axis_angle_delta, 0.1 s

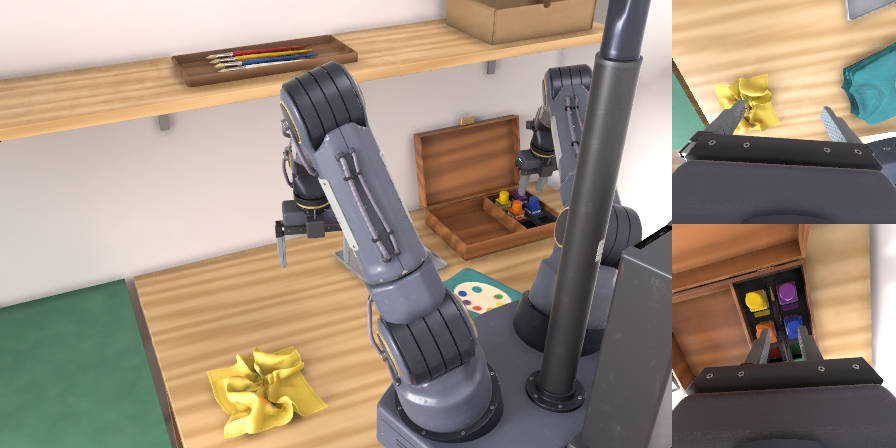R 501 -643 98, 22 -10 -97, -40 -92 0, 40. L 447 103 232, 6 -4 -100, -53 -85 0, 110. Base. Camera -443 749 962, 68 -53 -51, -63 -78 -2

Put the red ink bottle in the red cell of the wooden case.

right position: 1.8 6.2 0.6; rotation: 0.04 0.06 -1.00 1.0; gripper: 4.2
left position: 0.1 0.1 0.0; rotation: -0.78 0.62 -0.08 0.1
base: 0.0 0.0 0.0
